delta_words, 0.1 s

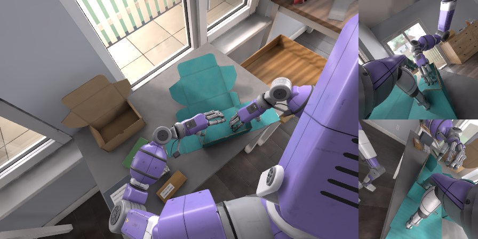R 191 776 341, 3 100 2, -95 3 -30, 96, tips 15 -12 123, 21 105 125, 4 107 125, -13 107 122. L 38 710 307, 58 78 23, -72 63 -29, 96, tips 14 12 123, 21 -106 124, 4 -106 125, -13 -107 122. Base. Camera 795, -13 89 44, 99 14 0

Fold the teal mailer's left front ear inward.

R right 4 down 11 tipright 3t500500500i500501499m499494503r500500500 L right 23 down 9 near 5 tipaway 0t500499501i500500500m500501500
